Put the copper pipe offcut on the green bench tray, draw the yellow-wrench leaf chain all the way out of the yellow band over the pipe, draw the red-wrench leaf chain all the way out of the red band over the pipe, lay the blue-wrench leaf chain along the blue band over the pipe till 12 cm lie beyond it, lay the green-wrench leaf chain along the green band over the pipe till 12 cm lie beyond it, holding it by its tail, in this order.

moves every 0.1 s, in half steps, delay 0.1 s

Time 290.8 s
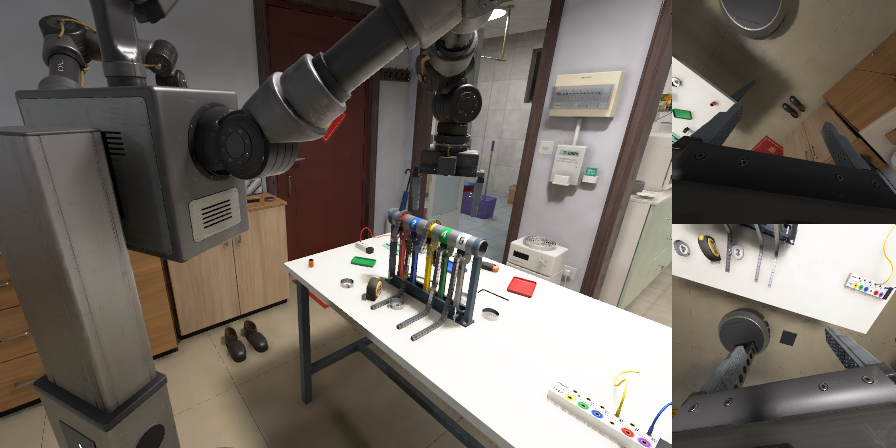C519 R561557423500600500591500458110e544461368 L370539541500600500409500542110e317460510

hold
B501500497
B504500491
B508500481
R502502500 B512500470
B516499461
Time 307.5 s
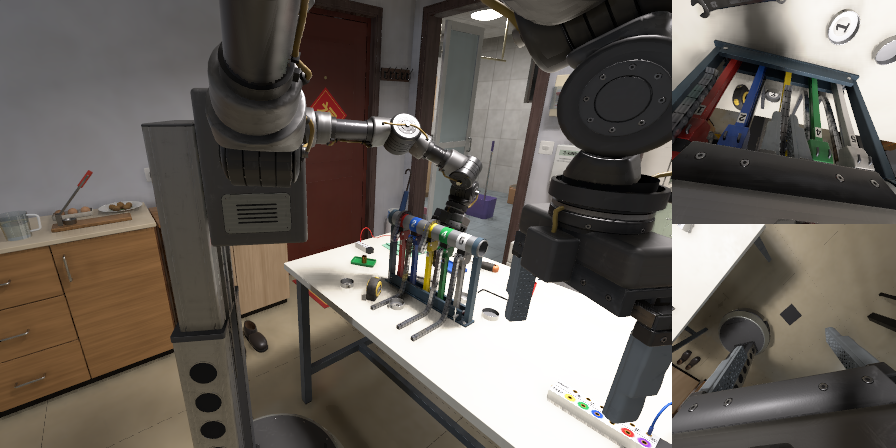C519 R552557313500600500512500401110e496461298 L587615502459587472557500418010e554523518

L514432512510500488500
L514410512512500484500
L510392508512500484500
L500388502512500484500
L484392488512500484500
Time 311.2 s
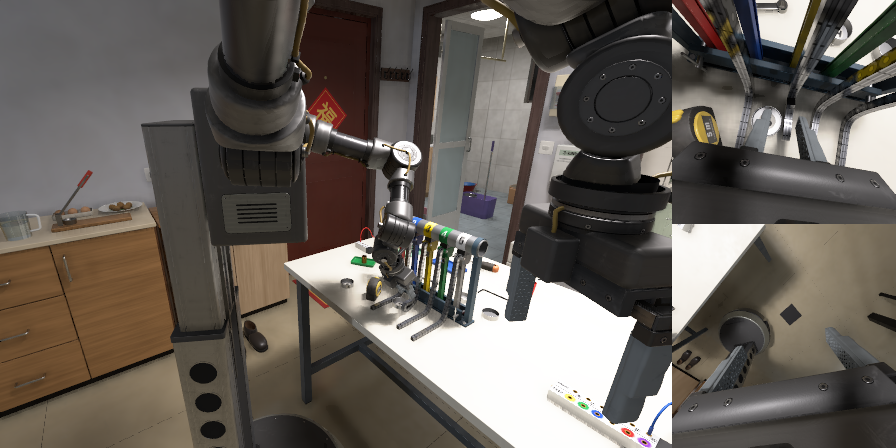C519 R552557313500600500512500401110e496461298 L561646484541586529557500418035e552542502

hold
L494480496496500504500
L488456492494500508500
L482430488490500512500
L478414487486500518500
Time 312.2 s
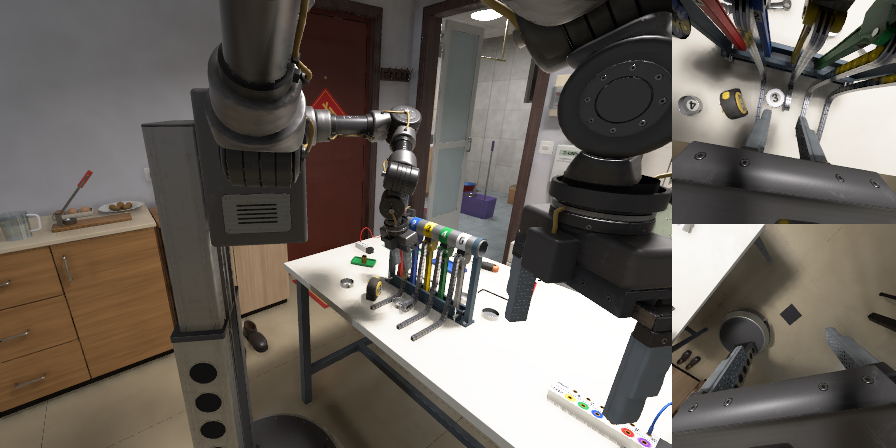C519 R552557312500600500512500401110e496462298 L555617482520597514557500418035e554515520

L501398532483500524500
L507402544485500522500
L509408556486500520500
L516418568488500518500
L520428576488500516500
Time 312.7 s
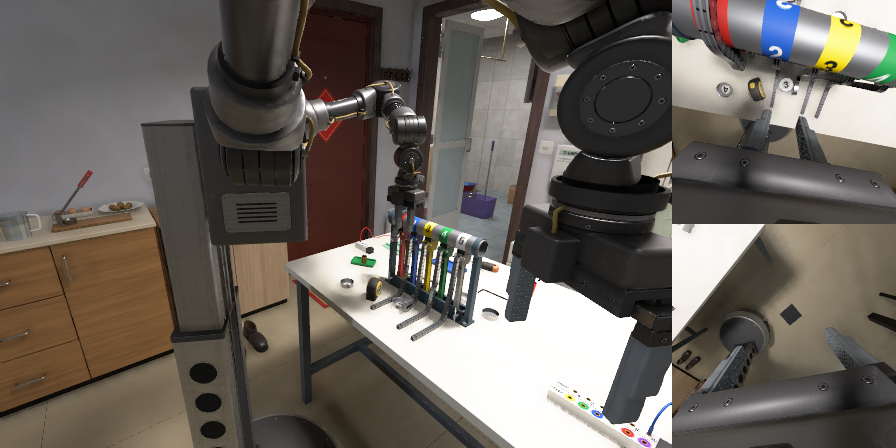C519 R552557312500600500512500401110e497461298 L555591492500600500557500418035e542495545

L522442585488498514500
L524458593490498514500
L528482593492500514500e467494535
L536504587492500514500e484504518
L542534575490500514500e506522502
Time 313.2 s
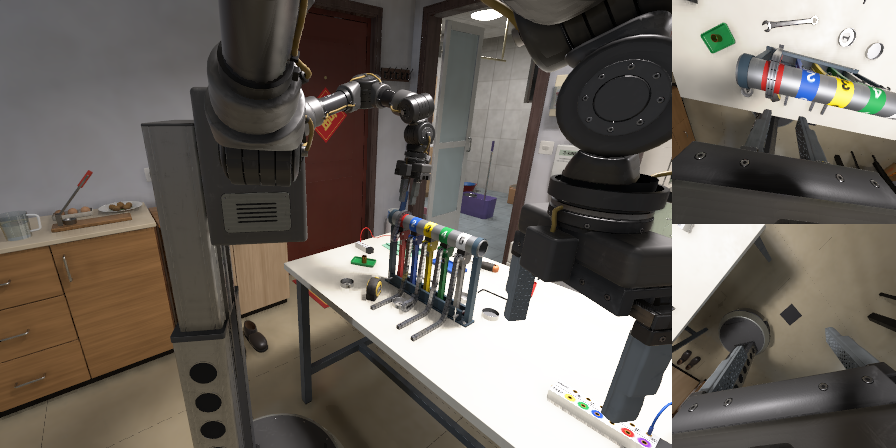C519 R552557313500600500512500401110e496461298 L562577514486599490557500418035e529490561

L544560563488500516500
L535584543488500516500
L525596523488500516500
L508604508488500516500
L496600496488500516500
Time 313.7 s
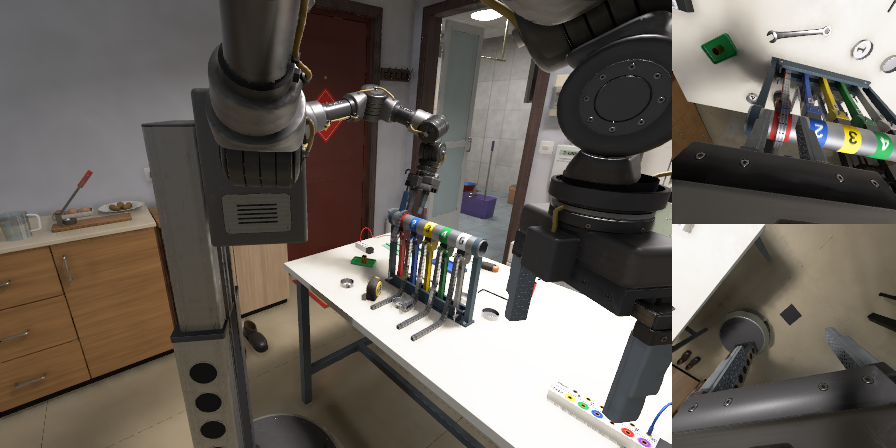C519 R552557313500600500512500401110e496462298 L571593528472594480557500418035e536502557

L488584492490502514500
L490564492492502512500
L492542494494500508500
L494528494496498506500
hold
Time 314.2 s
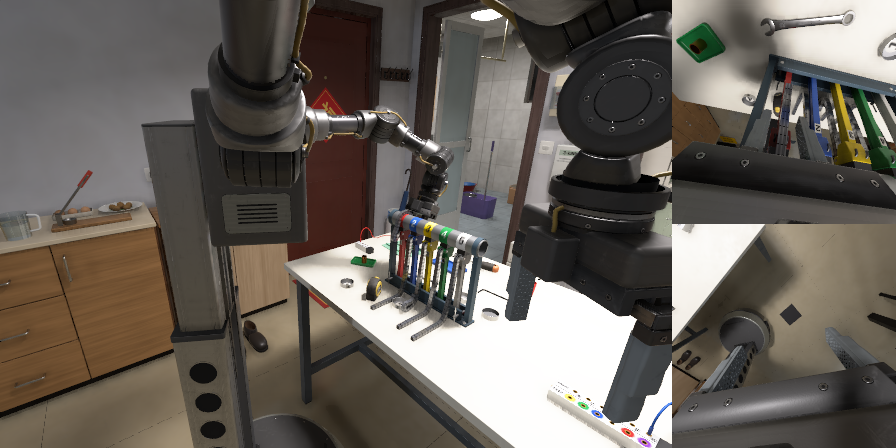C519 R552557313500600500512500401110e496462298 L570613527460587472557500418035e543518548

L500504500500500500500
L500500500
hold
L500500500500500500465
hold
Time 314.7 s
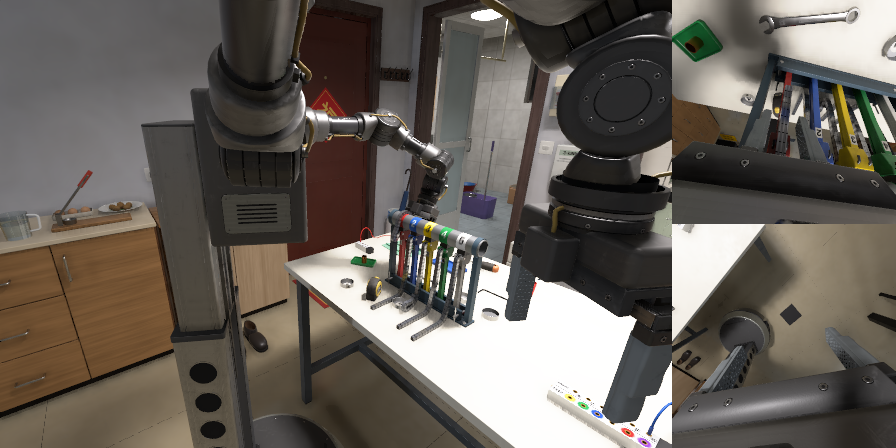C519 R552557313500600500512500401110e496462298 L569615526459587471557500418035e543520547

hold
hold
hold
hold
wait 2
L502484504502500496500
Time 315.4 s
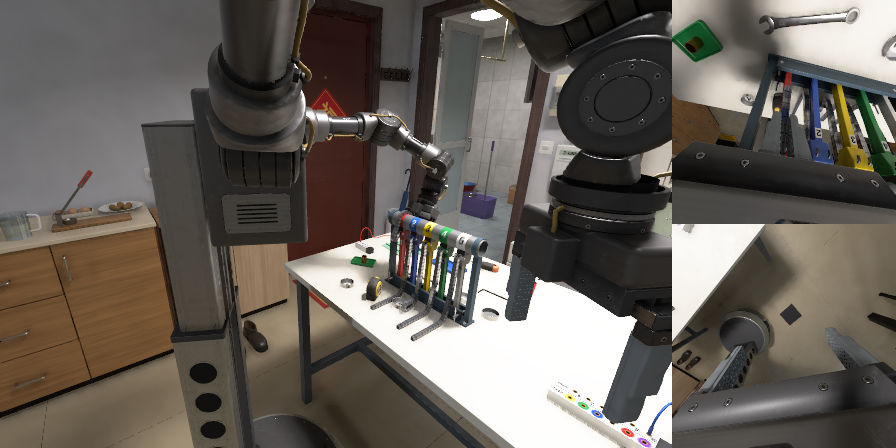C519 R552557313500600500512500401110e496462298 L569615527459587471557500418010e544520547

L508464506506500492500
L512436510510500488500
L514414512512500486500
L512400510512500484500
L504394502510500486500e467420527
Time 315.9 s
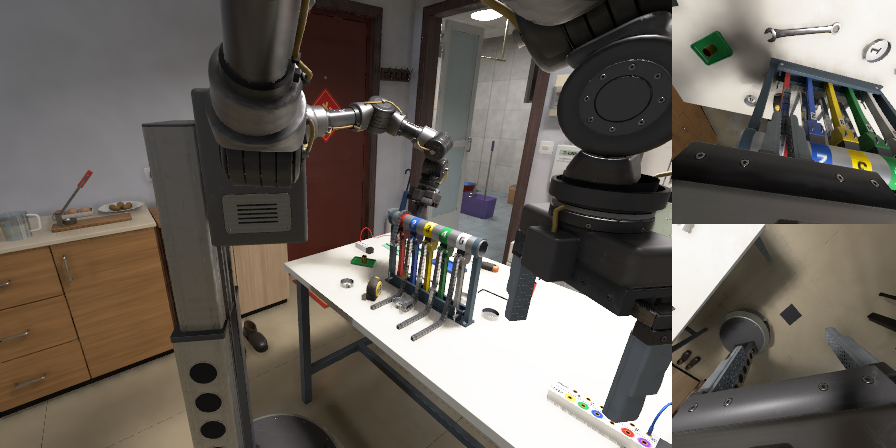C519 R552557313500600500512500401110e496462298 L572600529468592478557500418010e540509553

L490394492510500486500e459418529
L474402481512502484500
L455416469514500484500
L439436457514500484500e451440525
L425464448514500482500e458450519
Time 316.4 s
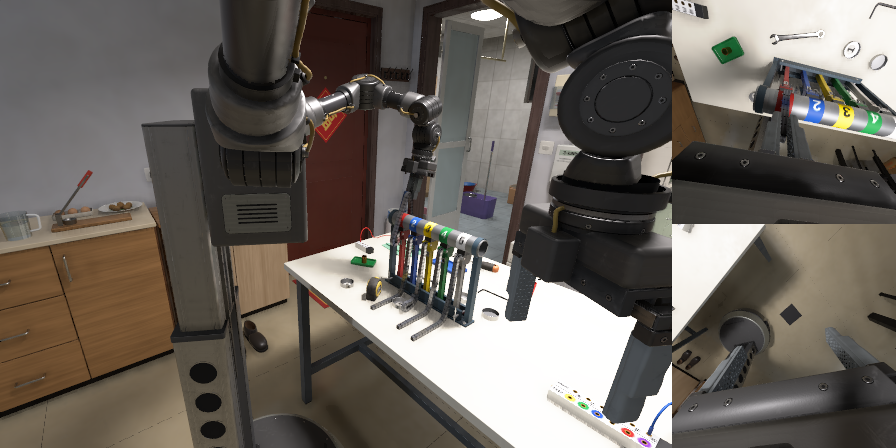C519 R552557313500600500512500401110e496462298 L566576524483598488557500418010e528491562

L419492442512500482500e472470513
L419520442508500488500
L423544444504500494500
L431566450
L445578457500500500500
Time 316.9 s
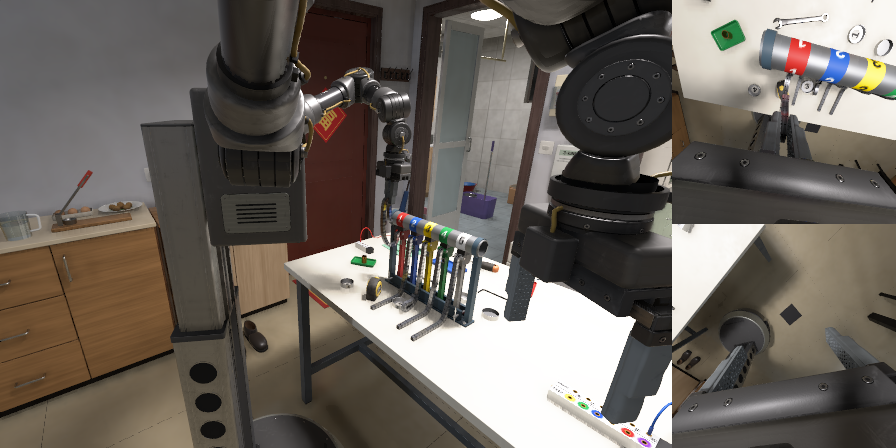C519 R552557312500600500512500401110e496461298 L545579510495600497557500418010e524485564

L455590469506500494500
L467598477510502486500e561564451
L482596486515502478500
L492590494519500472500
L502592502521500467500
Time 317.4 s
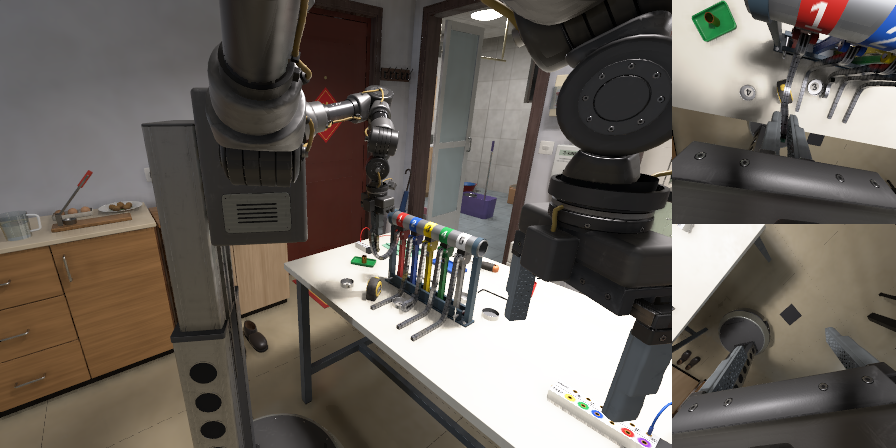C519 R552557313500600500512500401110e496461298 L536604504507600505557501418010e538501553

L512594508523500467500
L520598514523500469500e553596383
L526594519521500469500e539586383
L526576519517502474500e520576405
L522558515514502480500e508564432
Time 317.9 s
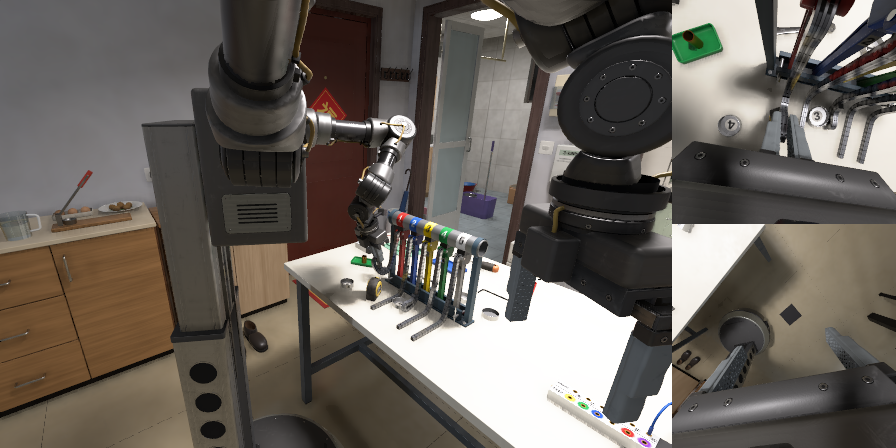C519 R552557312500600500512500401110e496461298 L541628507533591523557500418010e552525526

L516540514510500488500e499546460
L510526510506500492500e497532478
L504512506504500496500e498520492
Le500506496
hold
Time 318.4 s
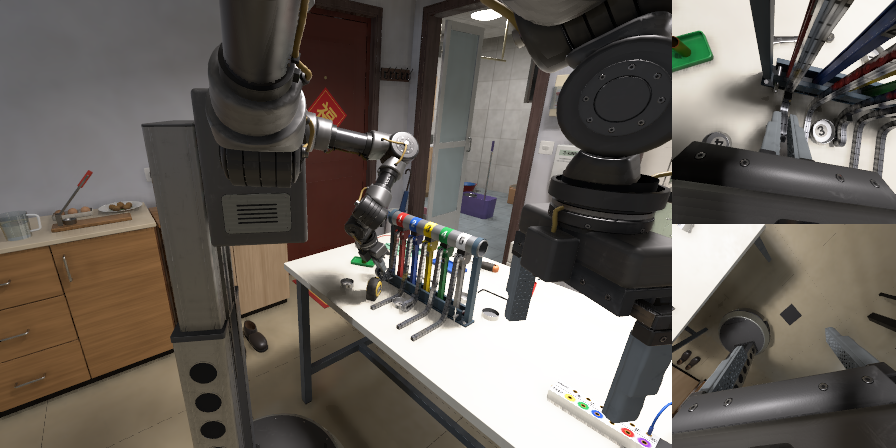C519 R552557313500600500512500401110e496462298 L544636509541586528556500417010e552537516

hold
L500500500500500500525
hold
hold
hold
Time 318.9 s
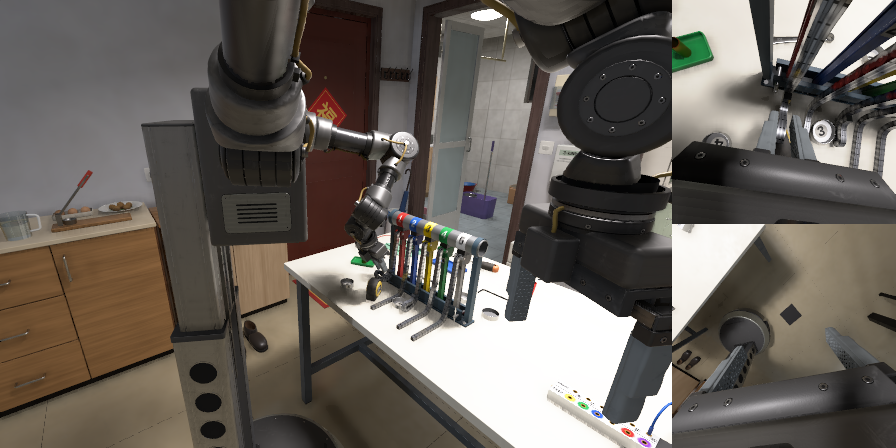C519 R552557313500600500512500401110e496461298 L544636509541586529556500417025e552536516

hold
hold
hold
hold
L492480494496500506500
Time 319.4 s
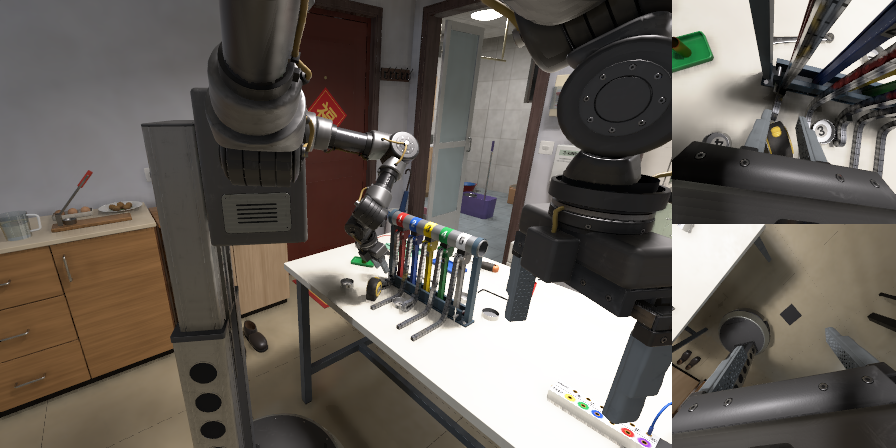C519 R552557312500600500512500401110e496461298 L544636509541586529556500417035e552536516

L482460484490500512500
L473450473486500518500
L469456459485498522500
L474470435483500526500
L482492418481500526500
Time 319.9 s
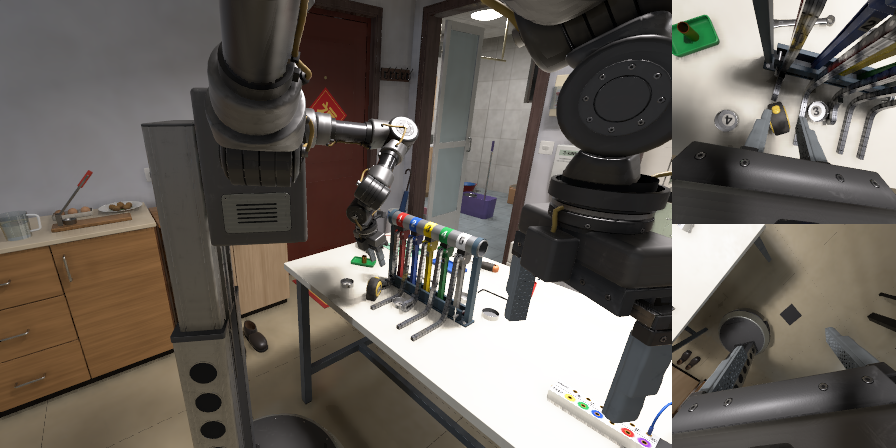C519 R552557313500600500512500401110e496461298 L538626502529594520557500418035e553526522

L486516420483500524500
L486538438486500518500
L489568456488500514500e483580522
L491594470490500512500
L496602486492500508500
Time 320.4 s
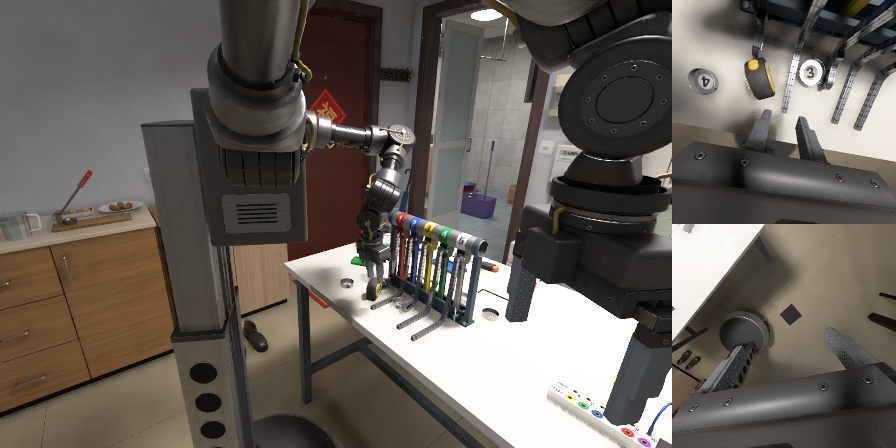C519 R552557312500600500512500401110e496461298 L534636485511599508557501418035e551532525

L500598494496500504500e463596529
L500578498e465582523
L500558502e476554513
L500538500e488528504
L498526500e492518502
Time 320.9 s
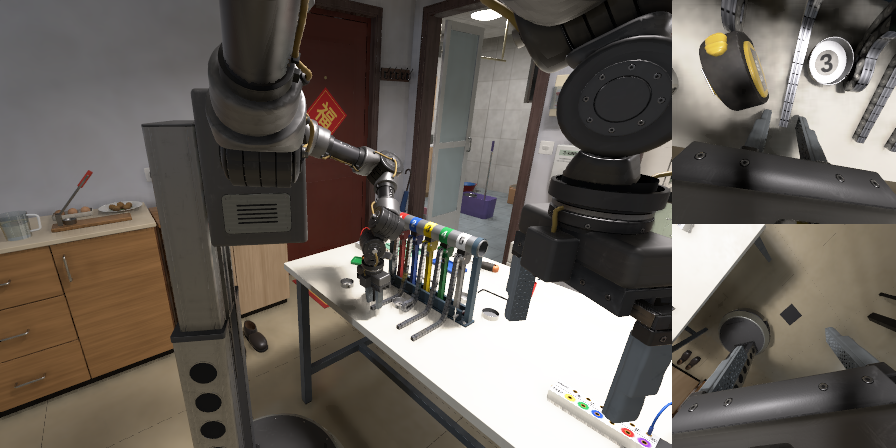C519 R552557313500600500512500401110e496462298 L534657484507600506557501418035e544553530

L500512500e496508502
Le498502502
hold
hold
L500502500500500500465
hold
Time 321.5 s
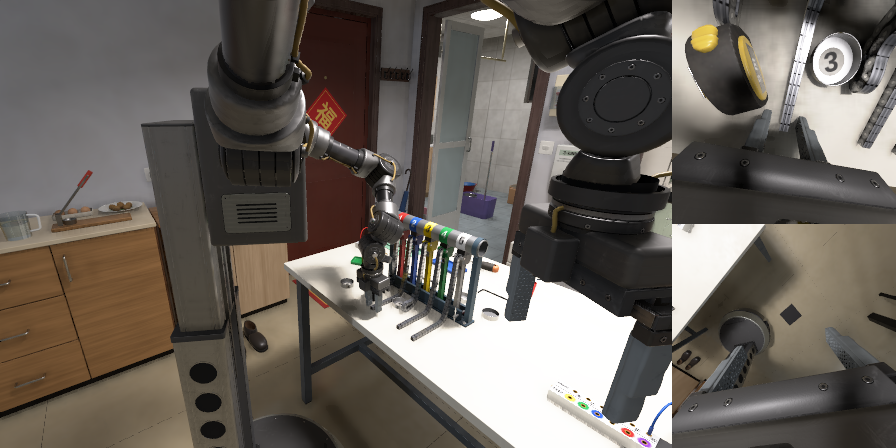C519 R552557313500600500512500401110e496461298 L534659484508600506557500418035e543555530

hold
hold
hold
hold
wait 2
L500484504
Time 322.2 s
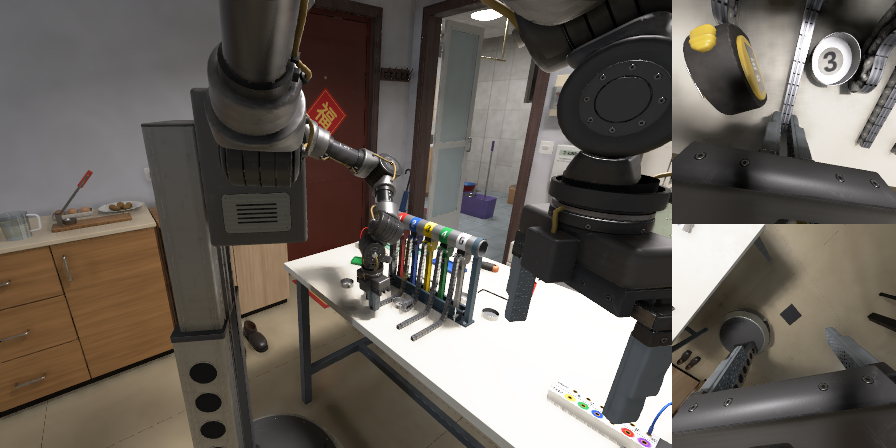C519 R552557312500600500512500401110e496461298 L534659483508600506557500418010e543555530

L500464504498500502500
L504434504
L506412508498500502500
L512398510498500504500e522412517
L514394512498500506500
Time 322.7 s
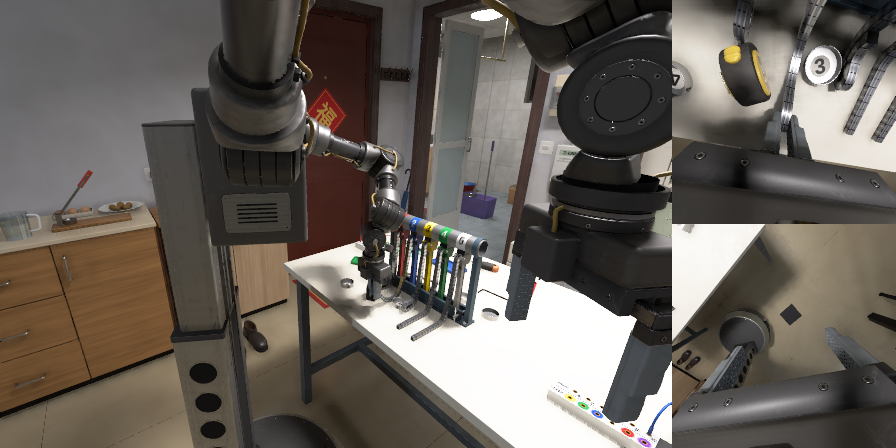C519 R552557313500600500512500401110e496461298 L535646485507600504557499418010e545547533

L520390514498500506500
L522392517496500506500
L526394519496500508500
L529396521496500508500
L533394523496500506500
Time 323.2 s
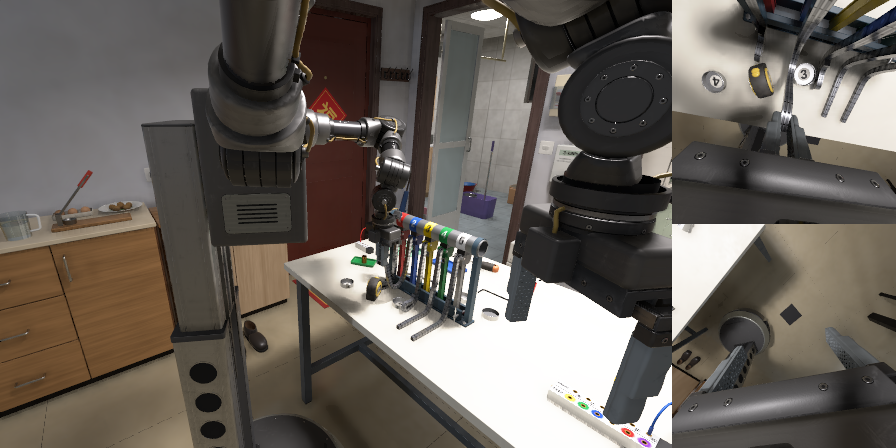C519 R552557312500600500512500401110e496462298 L540619488502600501557500418010e547522541

L533398523496500506500e473410537
L537400525496500506500
L541402529e467412525
L549406535498500504500e464412521
L557418541498500504500e466430517
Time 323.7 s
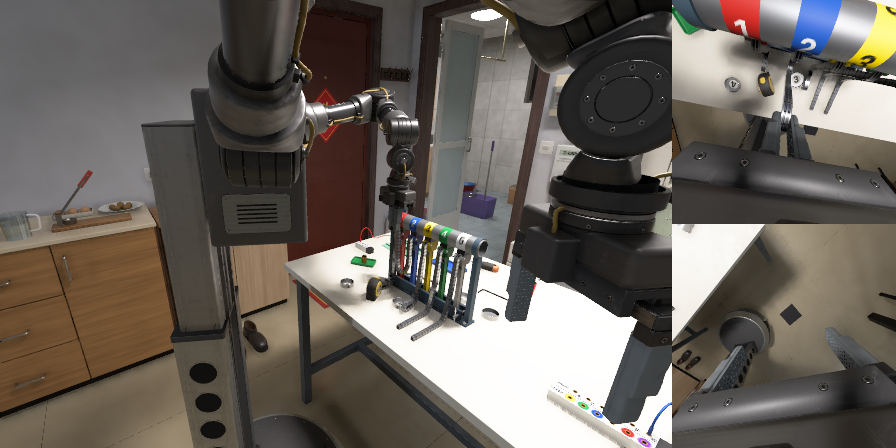C519 R552557313500600500512500401110e496462298 L550592495497600498557500418010e539499551

L567432548496500504500e472454515
L577448556496500504500e482470508
L583468560498498504500
L588486562498498506500
L586510562496500506500
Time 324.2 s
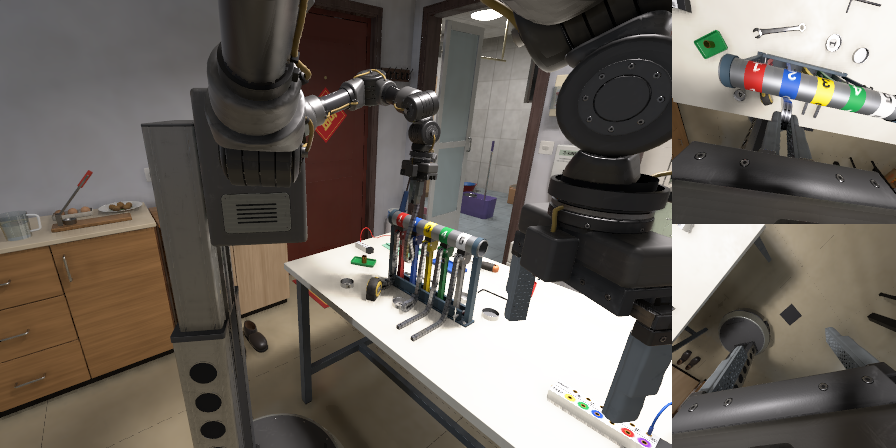C519 R552557313500600500512500401110e496461298 L568576508492600494557500418010e533487554

L583532558494500506500
L569558550496500506500
L555574541498500504500
L533580525498500504500
L514572512496500504500
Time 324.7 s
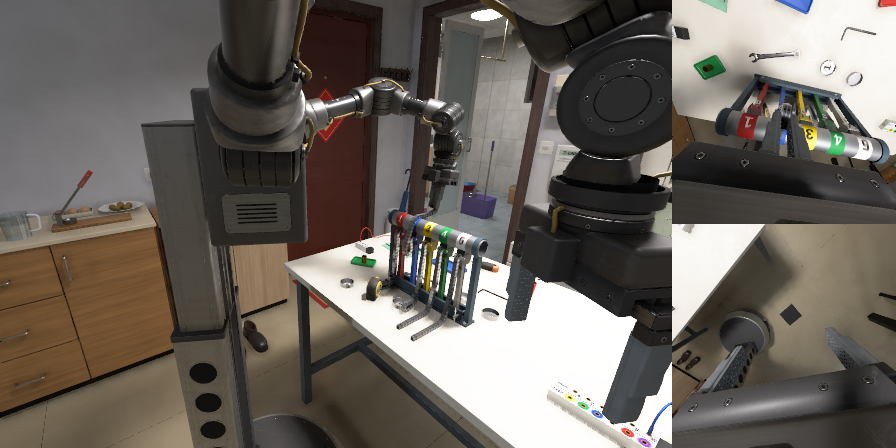C519 R552557313500600500512500401110e496461298 L587586521485598490557500418010e541496546

L498560500496500504500
L488546492
L484534488498500502500
L484524488
L488518490498500502500
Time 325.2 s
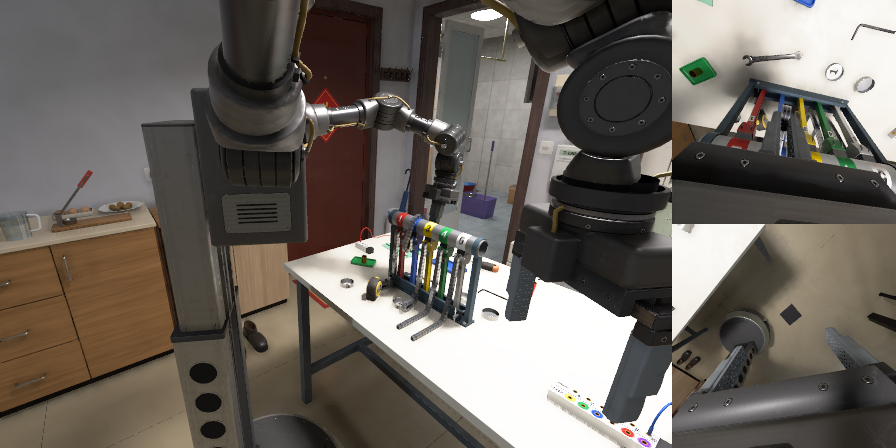C519 R552557313500600500512500401110e496461298 L587600521482598487557500418010e544507544

L490516494498500502500
hold
L498502500
hold
hold
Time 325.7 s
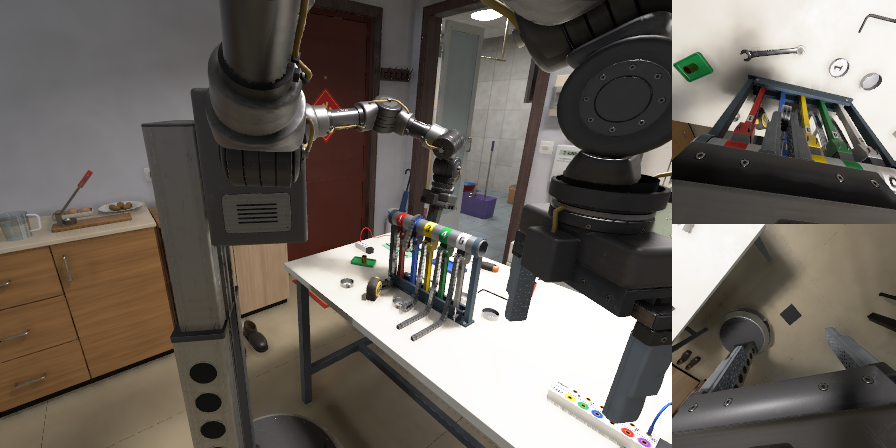C519 R552557313500600500512500401110e496461298 L585603520480597486557500418010e544509545

L500500500500500500525
hold
hold
hold
hold
hold
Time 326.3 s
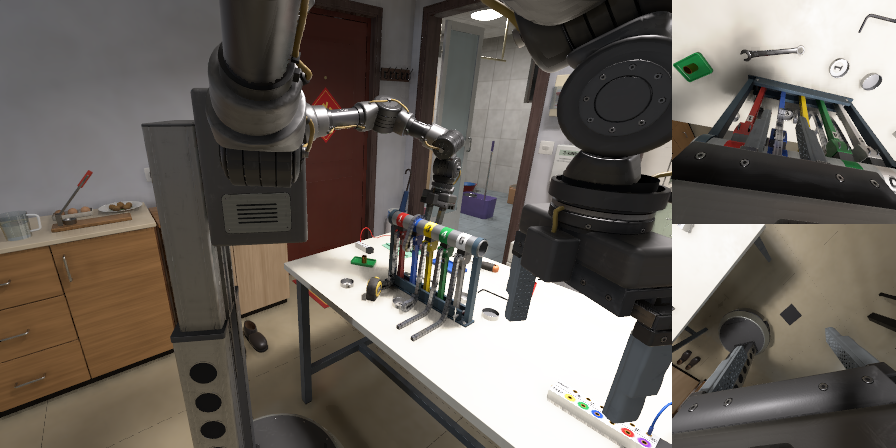C519 R552557313500600500512500401110e496461298 L585604520480597486557500418035e544509545

hold
hold
L500478500502500498500
L498452498504500496500
L494422492506500492500
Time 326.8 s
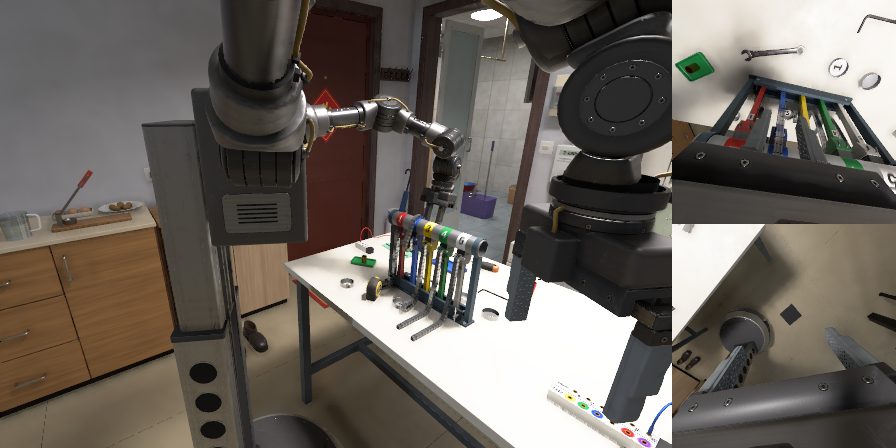C519 R552557313500600500512500401110e496461298 L585601520481597487557500418035e544508546

L482406484506500490500
L467412467508500490500
L455428445508500490500e476438509
L444456425508500492500e486444492
L440476413506500494500e498464484
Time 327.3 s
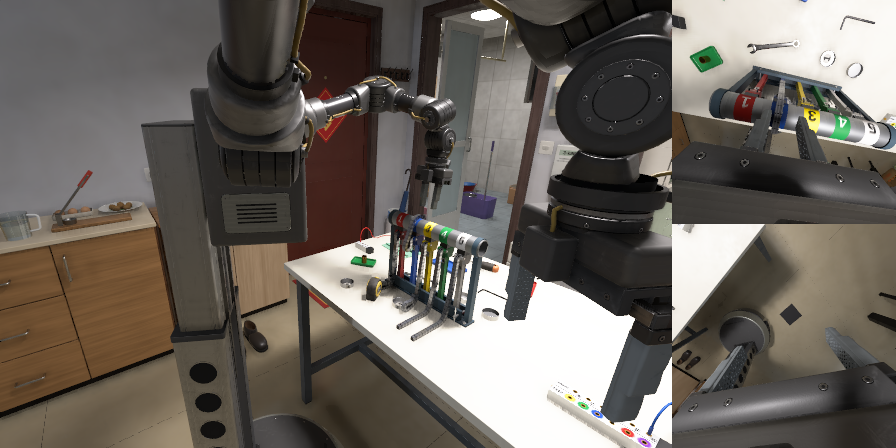C519 R552557313500600500512500401110e496462298 L577580511491599493557500418035e538493551

L440504409504500496500e513492476
L442526409502500496500e525510465
L448548413
L456562417500500498500
L462574421502500498500
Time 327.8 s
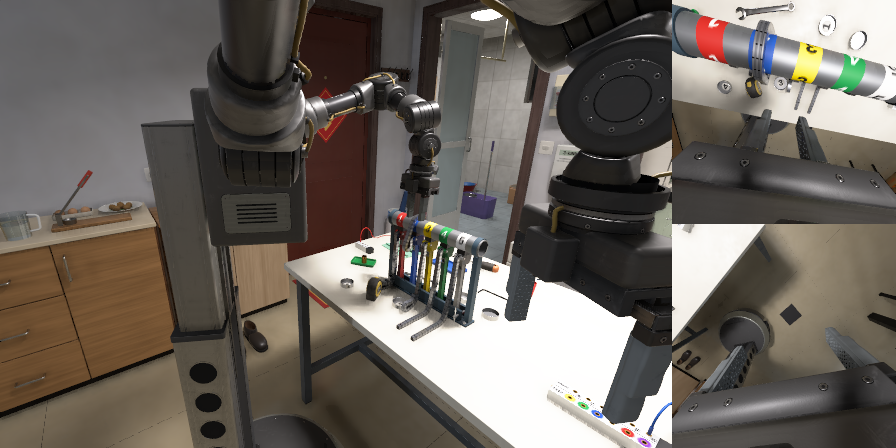C519 R552557313500600500512500401110e496461298 L562585488495600497557500418035e542491543

L468582425502500496500
L476586431504500496500
L480592434504500494500
L485594442504500494500
L483602450504502494500
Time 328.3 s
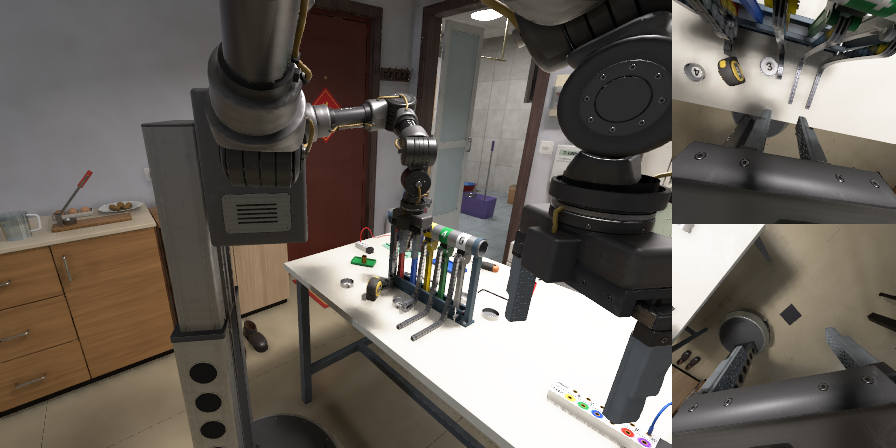C519 R552557312500600500512500401110e496461298 L555608469499600500557501418035e552507525

L485604462504502492500
L485608468504500492500
L489610474506500492500
L491610478506500492500
L494606486
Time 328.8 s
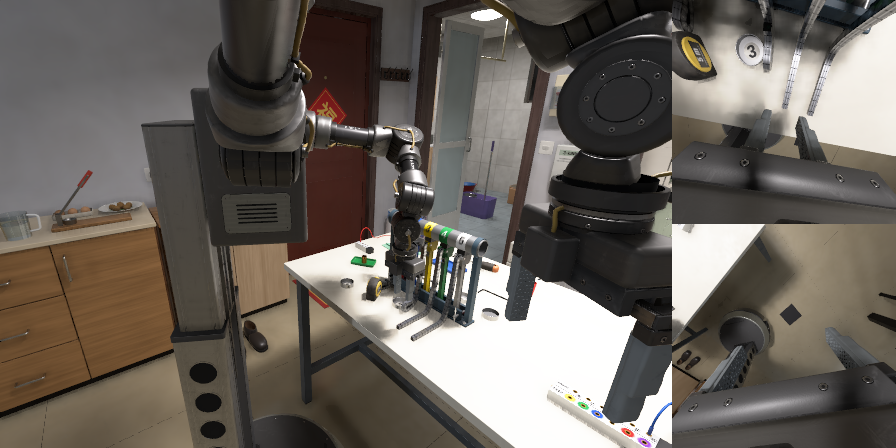C519 R552557313500600500512500401110e496461298 L551636460505600505557501418035e554531508

L496598494502500496500
L498576500500500496500e486554484
L500554502
L502536502
L500526502
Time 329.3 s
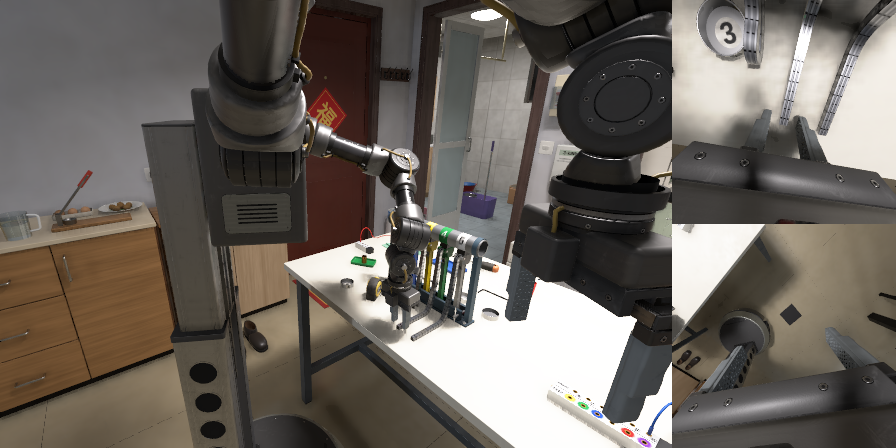C519 R552557313500600500512500401110e496462298 L551657458508600506557500418035e551548502

L500512500
hold
hold
hold
L500502500500500500465
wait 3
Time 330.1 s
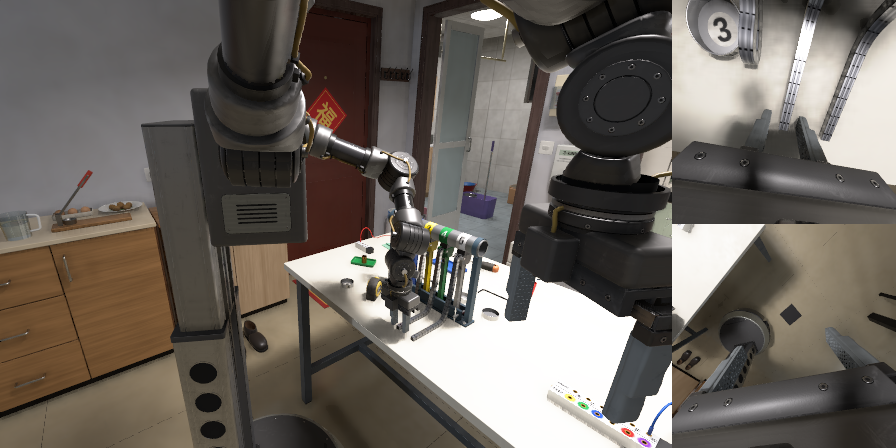C519 R552557312500600500512500401110e496462298 L551659458508600505557500418035e550550502

hold
L498502504
hold
hold
L500484504
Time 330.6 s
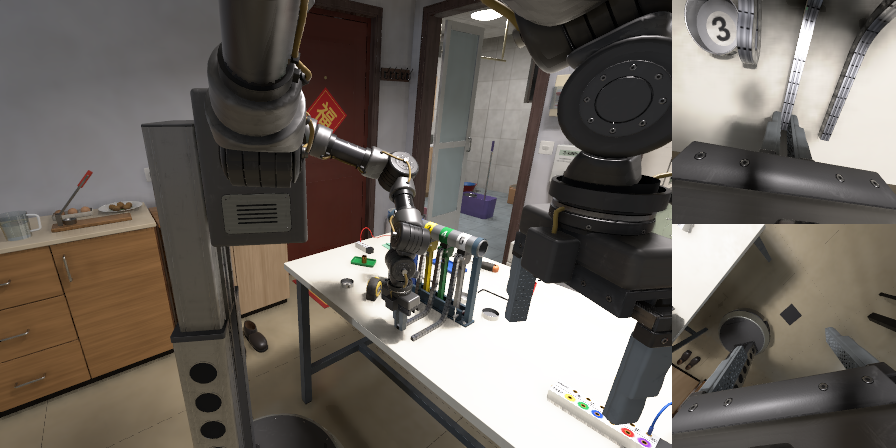C519 R552557312500600500512500401110e496462298 L551659458508600505557500418010e550550502

L502464506500500502500
L506434508
L508412510498500504500
L512398514498500504500e519414530
L516392516498500506500
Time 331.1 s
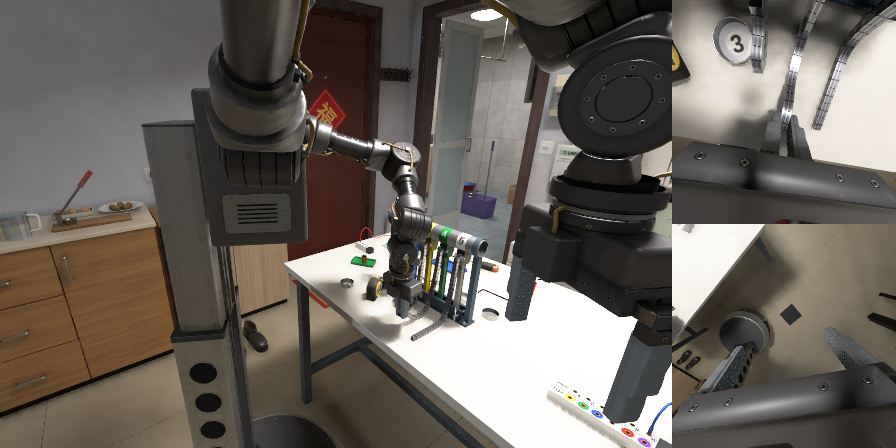C519 R552557313500600500512500401110e496462298 L552647460507600505557500418010e552541506

L520390516496500506500
L522392515496500506500
L526394519496500506500
L529396521496500508500
L531396523496500508500e489418538
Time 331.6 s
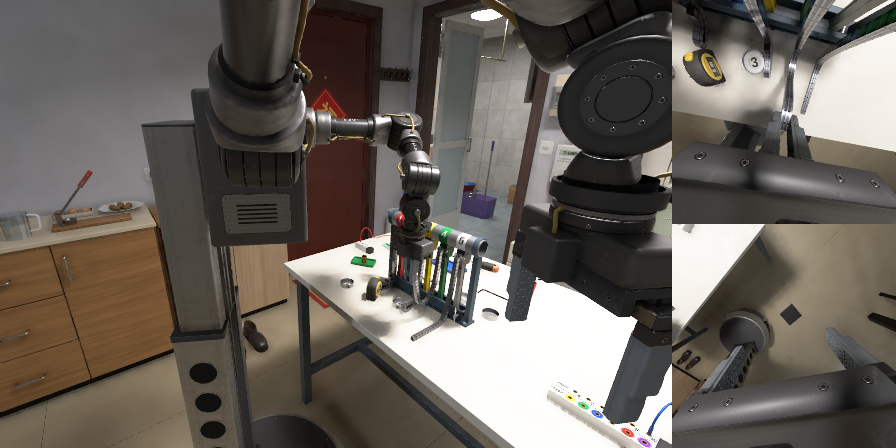C519 R552557312500600500512500401110e496462298 L557619464502600501557500418010e554519516

L533396523496500506500e485416536
L535400525496500504500
L541402529496500504500
L549406537498500504500
L557418541498500504500
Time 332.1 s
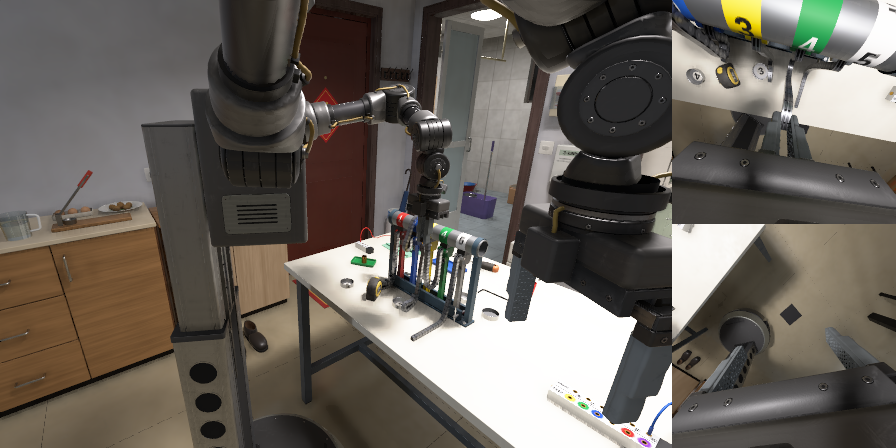C519 R552557312500600500512500401110e496462298 L566592470497600498557500418010e550499525

L569432548498500504500
L575448554498500504500e488456496
L583466560498500504500e494462482
L588486562496500504500e503486474
L586510562496500506500e517520464
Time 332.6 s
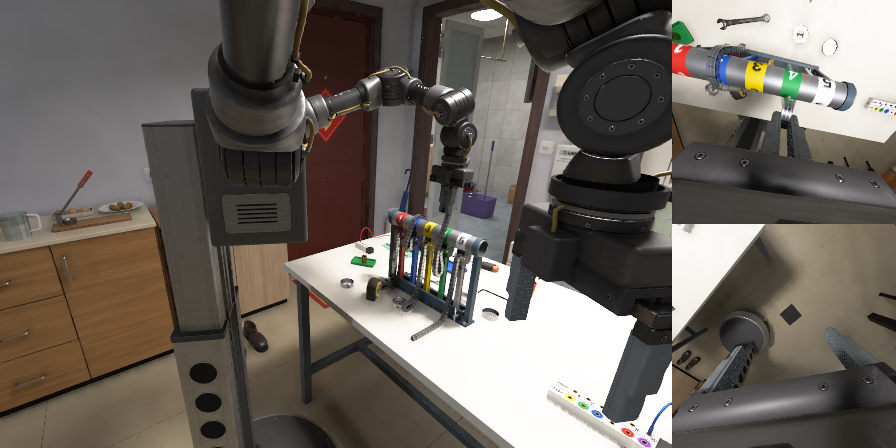C519 R552557313500600500512500401110e496461298 L585576483492600495557500418010e547487527

L583532560496500506500e527548453
L571558550496500506500
L557576543496500506500
L535578525496500504500
L514572510496500502500
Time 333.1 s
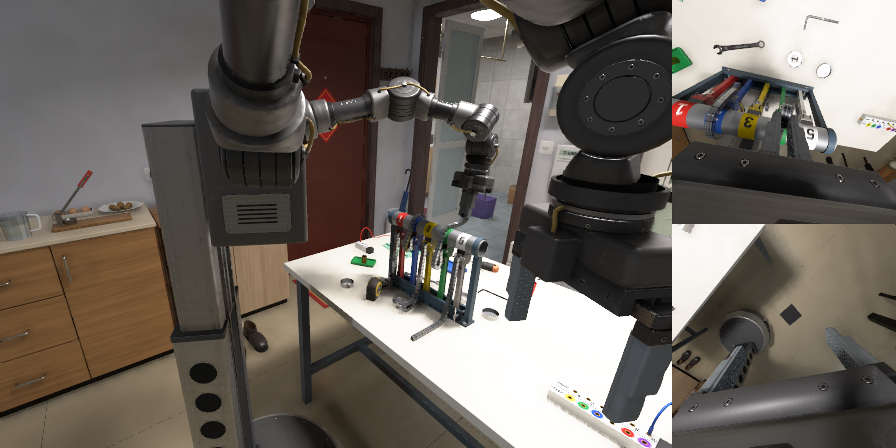C519 R552557313500600500512500401110e496462298 L604586497485598490556501417010e553500514

L498558498498500502500
L490546494498500504500
L486534490
L486526490498498502500
L488518490
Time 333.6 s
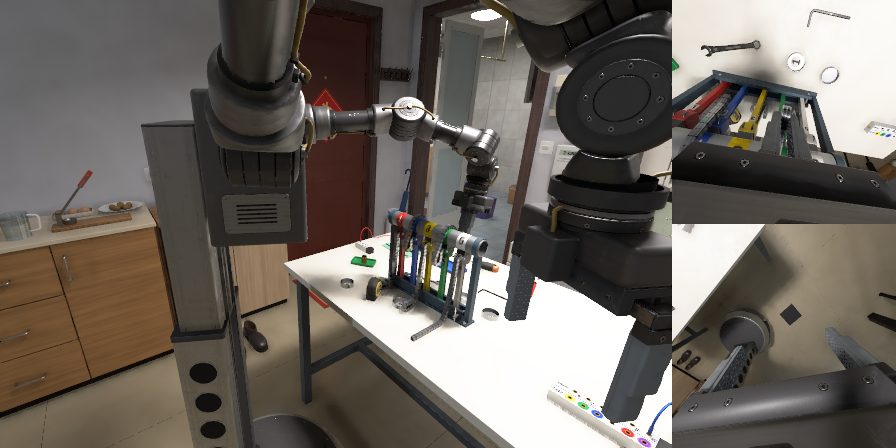C519 R552557313500600500512500401110e496462298 L604600496481598488556501417010e555512510

L490514494498500502500
L494508498
L498504500
hold
hold
hold
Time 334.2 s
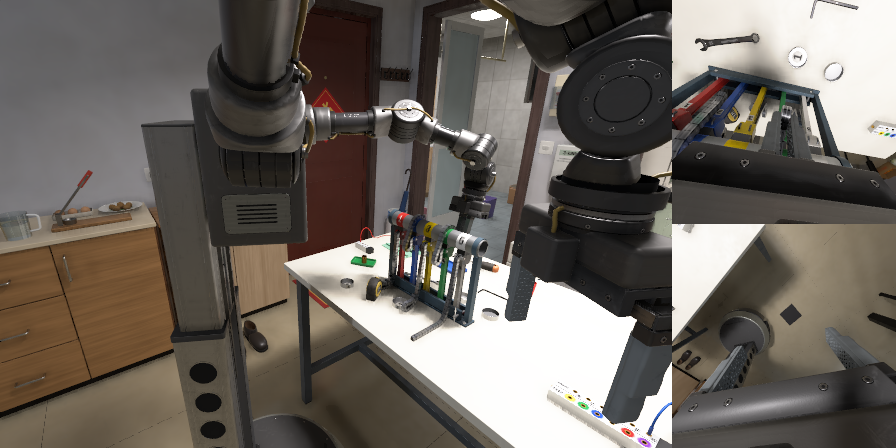C519 R552557312500600500512500401110e496462298 L602603495480597487557500418010e555514512

L500500500500500500525
hold
hold
hold
hold
hold
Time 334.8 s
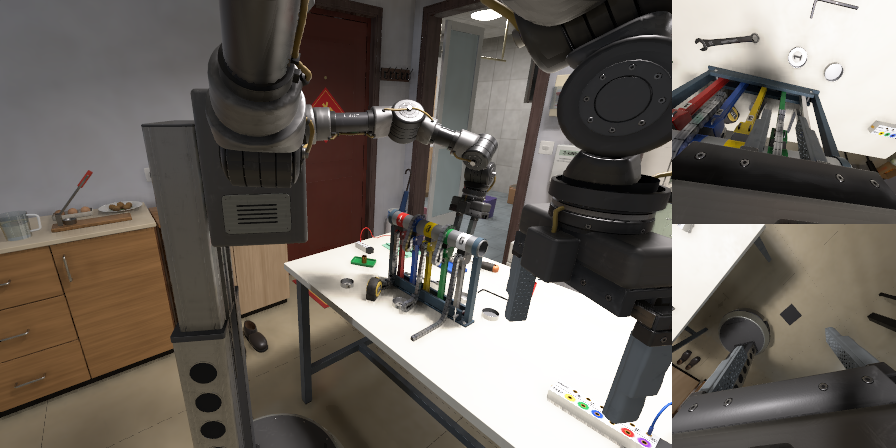C519 R552557313500600500512500401110e496462298 L602603495480597487557500418035e555514511

hold
hold
L498480500502500498500
L498456498504500494500
L496428496504500492500
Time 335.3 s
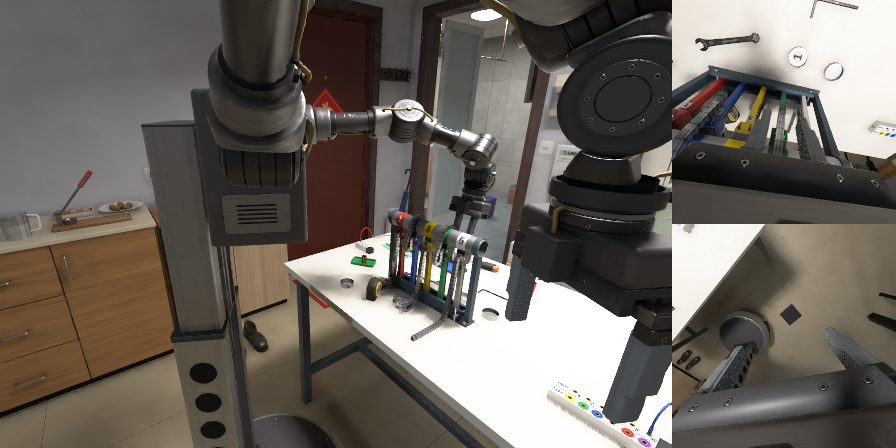C519 R552557313500600500512500401110e496462298 L602602495481597487557501418035e555512512

L492410494504500492500
L486398502504500494500
L478402513504500494500
L471412529504500496500
L465424541502500498500
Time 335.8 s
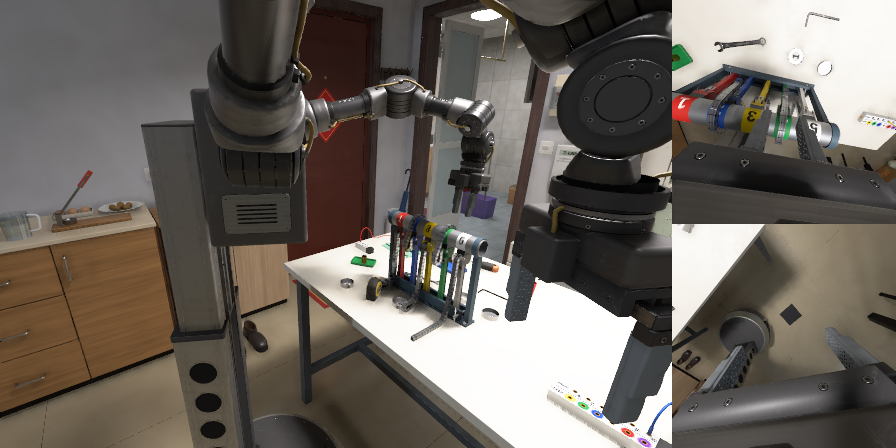C519 R552557312500600500512500401110e496462298 L599580495488599491557500418035e550494522

L467442539
L475462529
L486482514
hold
hold
